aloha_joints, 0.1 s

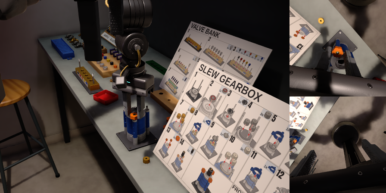R joints 141 6 -96 110 -68 47 -145, 366 -19 444, 0 0 -100, -25 -97 0, 110. L joints 105 48 -124 125 -66 -5 -142, 416 326 119, 0 0 -100, -81 59 0, 32. Torso joints 782. Camera 385 -447 567, 7 89 -46, 100 -9 -1
[1.837, 0.834, -2.160, 2.189, -1.151, -0.079, -2.484, 0.29, 2.464, 0.110, -1.681, 1.922, -1.189, 0.826, -2.530, 1.00, 0.782]

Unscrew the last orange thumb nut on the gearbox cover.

[1.835, 0.839, -2.154, 2.189, -1.154, -0.078, -2.907, 0.00, 2.464, 0.109, -1.681, 1.922, -1.189, 0.825, -2.530, 1.00, 0.782]
